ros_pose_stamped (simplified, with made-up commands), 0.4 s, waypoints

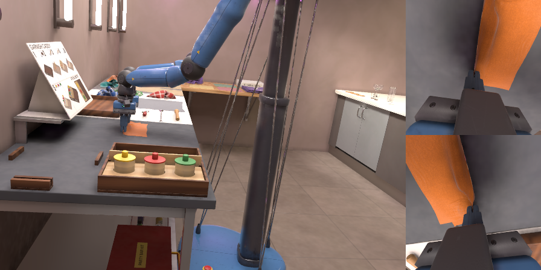R 556 -108 872, 1 0 -100, 98 17 1, 2. L 528 59 872, 0 0 -100, -99 -17 -1, 2. Base. Camera 124 1554 1286, 3 -97 -26, -99 -6 10
right_pose: {position: {x: 0.5558, y: -0.1081, z: 0.8720}, orientation: {x: 0.643, y: 0.766, z: 0.003, w: 0.002}}
right_gripper: {position: 0.0023}
left_pose: {position: {x: 0.5276, y: 0.0587, z: 0.8716}, orientation: {x: -0.765, y: 0.644, z: -0.001, w: 0.003}}
left_gripper: {position: 0.0023}
base: {forward: 0.0000, left: 0.0000, turn_left: 0.000}

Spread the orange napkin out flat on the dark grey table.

right_pose: {position: {x: 0.5591, y: -0.1077, z: 0.8701}, orientation: {x: 0.643, y: 0.766, z: -0.001, w: 0.003}}
right_gripper: {position: 0.0025}
left_pose: {position: {x: 0.5314, y: 0.0590, z: 0.8703}, orientation: {x: -0.765, y: 0.644, z: -0.001, w: 0.003}}
left_gripper: {position: 0.0030}
base: {forward: 0.0000, left: -0.0001, turn_left: 0.000}
